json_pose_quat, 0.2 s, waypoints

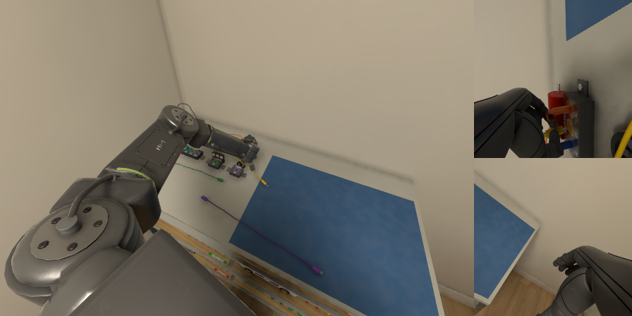R 344 -420 309, 0 0 -100, 100 1 0, 81, tips 13 -10 103, 18 89 104, 3 90 105, -11 90 102, -24 88 86. L 647 398 43, 17 71 -68, -98 18 -5, 0, tips 12 -30 91, 15 -46 93, 6 -38 53, -8 -36 47, -18 -35 43. Base. Head 37 46. Camera 117 47 621, 56 42 -72, 60 -80 0
{"right": {"position": [0.344, -0.420, 0.309], "rotation": [0.001, 0.704, 0.710, 0.002], "gripper": 0.081, "thumb": [0.013, -0.010, 0.103], "index": [0.018, 0.089, 0.104], "middle": [0.003, 0.090, 0.105], "ring": [-0.011, 0.090, 0.102], "little": [-0.024, 0.088, 0.086]}, "left": {"position": [0.647, 0.398, 0.043], "rotation": [0.321, -0.595, 0.698, 0.236], "gripper": 0.000, "thumb": [0.012, -0.030, 0.091], "index": [0.015, -0.046, 0.093], "middle": [0.006, -0.038, 0.053], "ring": [-0.008, -0.036, 0.047], "little": [-0.018, -0.035, 0.043]}, "base": [0.000, 0.000, 0.000], "head": [0.638, 0.799]}

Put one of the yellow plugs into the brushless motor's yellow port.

{"right": {"rotation": [0.001, 0.704, 0.710, 0.001]}, "left": {"position": [0.646, 0.397, 0.036], "rotation": [0.321, -0.594, 0.698, 0.240], "thumb": [0.018, -0.051, 0.077], "index": [0.021, -0.025, 0.076]}}
